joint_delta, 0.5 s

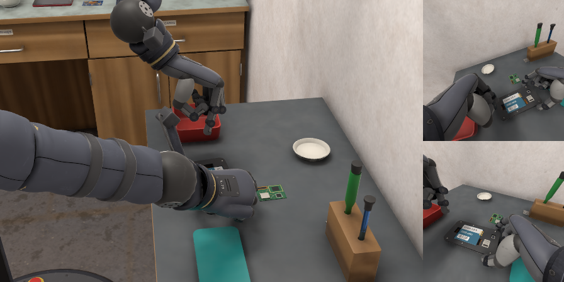R joints 34 47 -76 81 101 -14 -8, 476 -156 894, -16 52 -84, 95 31 2, 44, tips 17 8 124, 15 89 125, 6 45 63, -10 43 55, -22 42 50. L joints 47 17 -96 102 4 -81 122, 440 -48 967, 11 -32 -94, -95 -31 0, 0, tips 21 -44 80, 17 -48 125, 6 -44 74, -10 -40 66, -22 -39 59. Torso joints 921. Base. Camera 509 -868 1489, -6 83 -56, 100 7 -1

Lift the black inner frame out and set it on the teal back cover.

R497500502500502501496508t497493499i500502500m500500500r500499500l500500500 Lt500500500i500500500m500500500r500500500l500500500 B500500500
